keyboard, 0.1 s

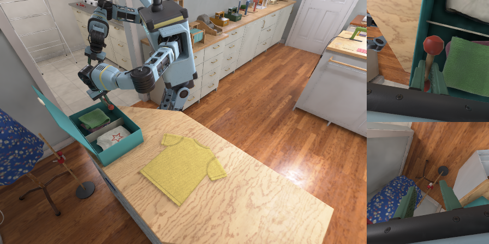R -588 582 1110, -42 91 1, 91 42 -2, 45. L -447 672 841, 13 98 12, -71 18 -68, 12. Base. Camera 818, 0 70 71, 100 0 0

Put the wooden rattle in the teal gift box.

L> f8 w1 x3
